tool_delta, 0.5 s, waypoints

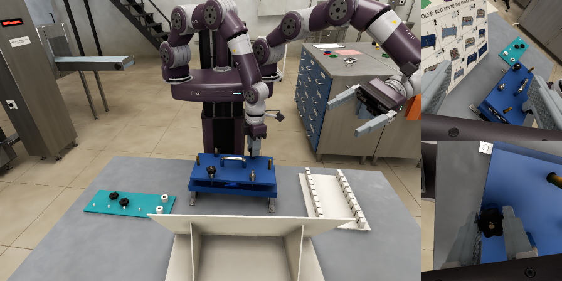R 137 501 739, 1 100 0, 25 -1 -97, 28. L 328 278 541, -89 40 -21, -34 -29 90, 94. Base. Camera 651, -2 52 85, 100 4 0

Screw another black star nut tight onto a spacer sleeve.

R500501500500500589472 L500500500
